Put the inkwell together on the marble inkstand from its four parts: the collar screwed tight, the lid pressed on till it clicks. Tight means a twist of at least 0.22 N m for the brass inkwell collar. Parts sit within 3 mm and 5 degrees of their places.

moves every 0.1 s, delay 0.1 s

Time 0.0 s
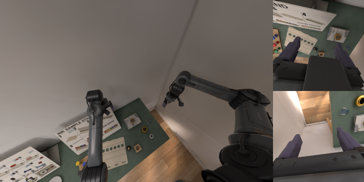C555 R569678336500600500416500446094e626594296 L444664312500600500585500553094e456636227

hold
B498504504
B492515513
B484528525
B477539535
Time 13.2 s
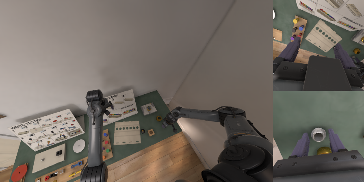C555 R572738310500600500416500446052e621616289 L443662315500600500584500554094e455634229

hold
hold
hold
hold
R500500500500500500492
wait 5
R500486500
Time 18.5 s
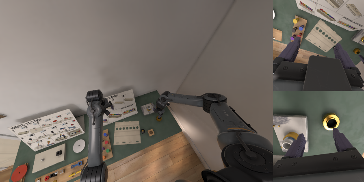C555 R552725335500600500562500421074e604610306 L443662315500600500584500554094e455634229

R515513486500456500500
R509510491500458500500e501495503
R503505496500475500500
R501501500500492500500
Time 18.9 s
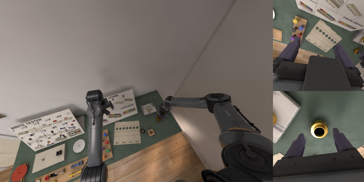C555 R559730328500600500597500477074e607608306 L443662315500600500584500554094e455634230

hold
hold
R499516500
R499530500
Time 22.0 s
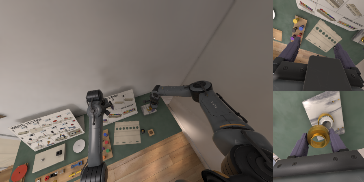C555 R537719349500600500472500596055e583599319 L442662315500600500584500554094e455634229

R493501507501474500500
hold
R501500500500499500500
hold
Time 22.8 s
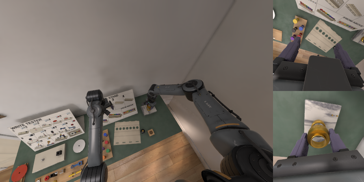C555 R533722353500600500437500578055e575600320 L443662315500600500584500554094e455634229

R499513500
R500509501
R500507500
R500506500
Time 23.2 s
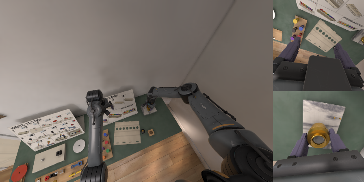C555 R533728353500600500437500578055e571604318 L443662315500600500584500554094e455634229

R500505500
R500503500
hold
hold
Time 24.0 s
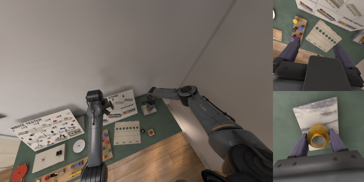C555 R533730353500600500479500598055e572608317 L443662315500600500584500554094e455634229

R500502499500559500500
R500502499500558500500
R500502499500558501500
R500502499500558501500
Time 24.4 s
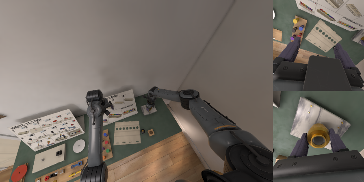C555 R533730353500600500563500577055e574613314 L443662315500600500584500554094e455634229

R500502499500558500500
R500502499500559500500
R500502499500559500500
R500502499500558500500
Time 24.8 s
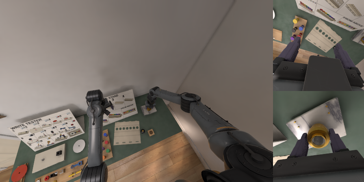C555 R533730353500600500600500499055e576617311 L443662315500600500584500554094e455634229

R500502499500559500500
R500502499500559500500
R500502499500558501500
R500502499500558501500
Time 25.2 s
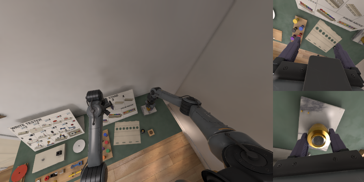C555 R533730353500600500562500422055e577622307 L443662315500600500584500554094e455634229

R500502499500558500500
R500502499500559500500
R500502499500559500500
R500502500500558500500
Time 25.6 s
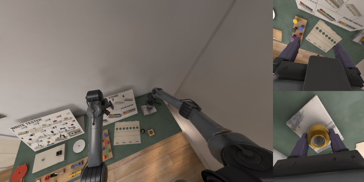C555 R533730353500600500478500402055e577627304 L443662315500600500584500554094e455634229

R500502500500558500500
R500502500500559500500
R500502500500559500500
R500502500500558500500e498511490
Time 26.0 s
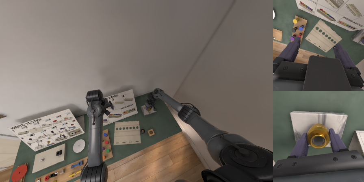C555 R533730353500600500411500455055e577631299 L443662315500600500584500554094e455634229

R500502500500558500500
R500502500500559500500
R500502500500559500500
R500502500500556500500
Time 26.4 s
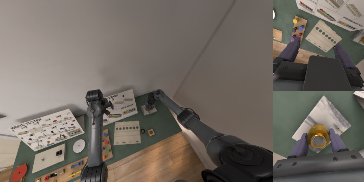C555 R533730353500600500409500542055e576636294 L443662315500600500584500554094e455634230

R500502500500542500500
R500502500500527500500
R500502500500521500500
R500502500500520500500
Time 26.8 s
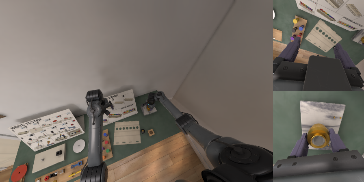C555 R533730353500600500446500584055e573641288 L443662315500600500584500554094e455634230

R500502500500520500500e498503495
R500502499500520500500
R500502500500520500500
R500502500500519500500
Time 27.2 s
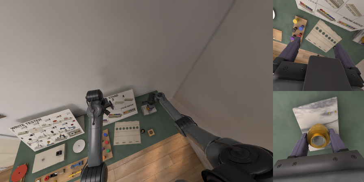C555 R533730353500600500473500596055e572643285 L443662315500600500584500554094e455634229

R500502500500519500500e493508486
R500502500500520500500
R500502500500520500500e491507485
R500502500500522500500e489508483
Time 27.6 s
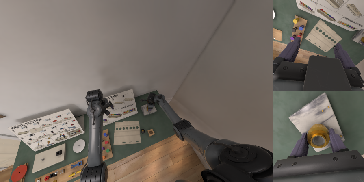C555 R533730353500600500502500600055e569646280 L443662315500600500584500554094e455634230

R500502500500536500500e483509479
R500502500500551500500
R500502500500556500500
R500502500500555500500e479502490
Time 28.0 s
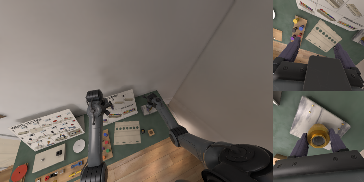C555 R533730353500600500559500581055e563649272 L443662315500600500584500554094e455634230

R500502499500542500500
R500502499500527500500e484499497
R500502499500521500500
R500502499500520500500e486497501
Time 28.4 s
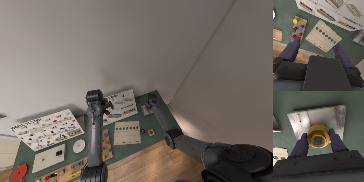C555 R533730353500600500593500537055e555649270 L443662315500600500584500554094e455634229

R500502499500519500500
R500502499500519500500e485495503
R500502500501531500500e474489508
R501502501501547501500e462481516
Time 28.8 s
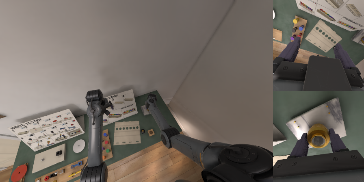C555 R533730353500600500600500506055e549648271 L443662315500600500584500554094e455634229

R501502501501555501500e457474523
R501502500500556500500e461470525
R500502499500549500500
R500502499500538500500e485483514
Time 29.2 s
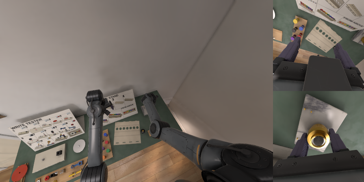C555 R533730353500600501573500432056e533638279 L442662315500600500584500554094e455634229

R501501500500532501500
R501501500500530501500
R500501499500521500500
R499501499500509500500
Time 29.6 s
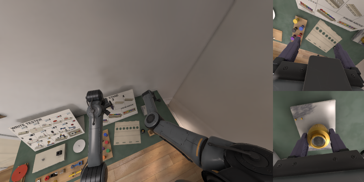C555 R533731353500600501535500406056e526629286 L443662315500600500584500554094e455634229

hold
hold
R500501499499501501514
R500502499499501501511
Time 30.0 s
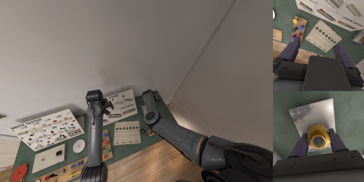C555 R533731353500600501531500405055e524626288 L443662315500600500584500554094e455634229

R500502499500500500500
hold
R500500500
R500499501500485500500e499497503
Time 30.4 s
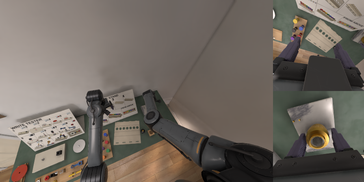C555 R533731353500600500530500405066e524626288 L443662315500600500584500554094e455634230

R500499501500461500500
R500499501500448500500
R501500499500446500500
R500499500500446500500e507514489
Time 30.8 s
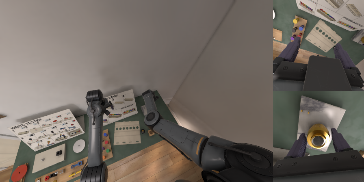C555 R533731353500600500579500438066e525627287 L443662315500600500584500554094e455634229

R500499500500444500500
R500500500500443500500
R500500501500443500500
R500500500500442500500
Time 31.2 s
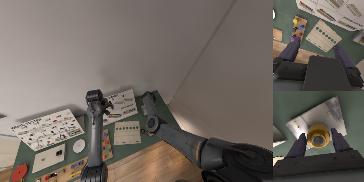C555 R533730353500600500598500520066e528633283 L443662315500600500584500554094e455634230

R500500499500443500500e514515487
R500501500500443500500
R501501500500442501500
R500500500500443501500
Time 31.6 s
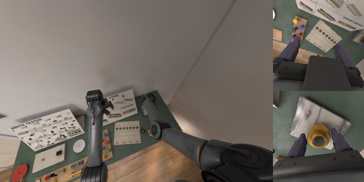C555 R533730353501600500546500589066e534639278 L443662315500600500584500554094e455634230

R500500500500443500500
R500500500500443500500
R501500501500443501500
R500500500500443501500
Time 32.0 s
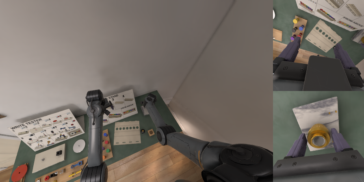C555 R533730353501600500460500591066e542645273 L443662315500600500584500554094e455634229

R500500500500443501500
R500501500500443500500
R500500501500443500500
R500500500500443501500
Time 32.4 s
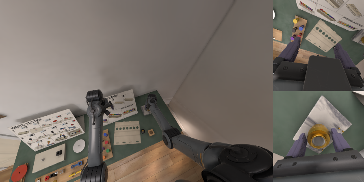C555 R533730353501600500403501526066e551648270 L443662315500600500584500554094e455634229

R501500500500443501500
R500500500500443501500
R500500501500443501500
R500500501500443500500
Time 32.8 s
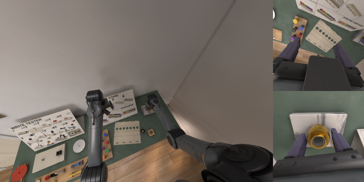C555 R533730353500600500419500441066e559650270 L443662315500600500584500554094e455634229

R500500500500443500500
R499500500500443501500
R499500500500443501500
R500500500500443500500
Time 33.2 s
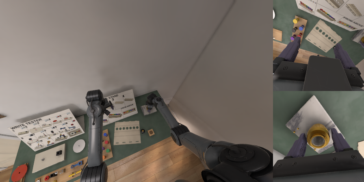C555 R533730353500600500495500400066e565649274 L443662315500600500584500554094e455634229

R500499501500443500500
R500500500499443500500
R500500500499443500500
R500500500500443500500
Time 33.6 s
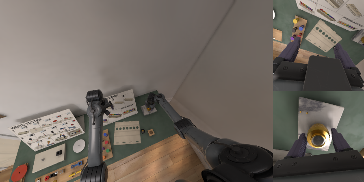C555 R533730353501600500575500434066e571644283 L443662315500600500584500554094e455634229

R500500500500443501500
R500500500499443500500e506487518
R500499501499443500500
R499499500500443500500
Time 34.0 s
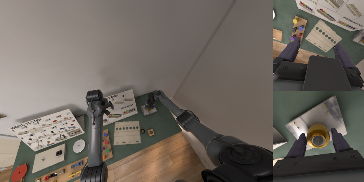C555 R533730353500600500599500516066e575638291 L443662315500600500584500554094e455634229

R501500500500443500500
R500500500499443500500
R499499501500443500500e501490511
R500499500500446500500
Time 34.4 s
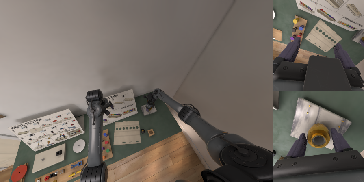C555 R533730353500600500550500587066e577632298 L443662315500600500584500554094e455634230

R500501498499451500500
R499500501500455500500
R499499501500462501500e500484515
R499500500500471500500
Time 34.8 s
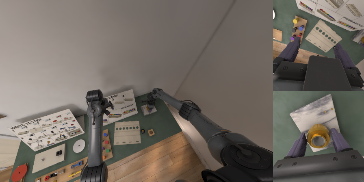C555 R533730353500600501478500598066e577628302 L443662315500600500584500554094e455634229

R500499501500476500500
R500500499499477500500
R502500500500478500480
R503500500500486500500
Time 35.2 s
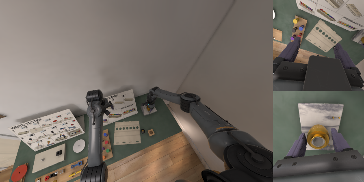C555 R533730353500600500443499582066e576617311 L443662315500600500584500554094e455634229

hold
hold
hold
hold
hold
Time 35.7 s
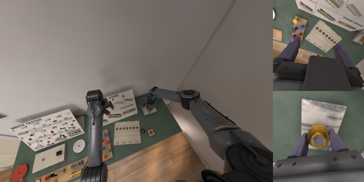C555 R533730353500600500437499577055e575613314 L443662315500600500584500554094e455634229

hold
R499501499500525500500
R499502499500549500500
R499502499500557500500
R499502499500558500500
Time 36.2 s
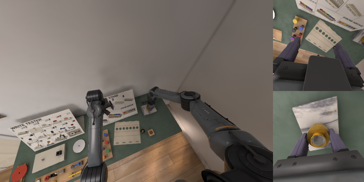C555 R533730353500600501479499598055e575615313 L443662315500600500584500554094e455634229

R499503499500558500500
R499503500500557501500
R499503500500557501500
R499503500500558501500
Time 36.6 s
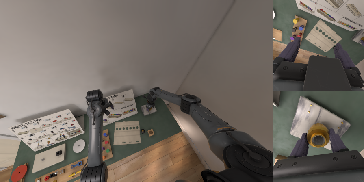C555 R533730353500600500562500578055e576619310 L443662315500600500584500554094e455634229

R499503500500559501500
R499503500500558501500
R500503500500558500500
R500503500500558500500
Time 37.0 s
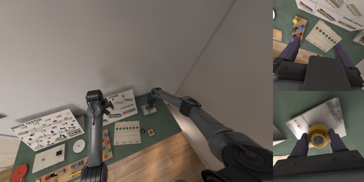C555 R533730353500600500600500501055e577624306 L443662315500600500584500554094e455634229

R500503500500558500500
R500503500500558500500
R500503500500558500500
R500503500500558500500
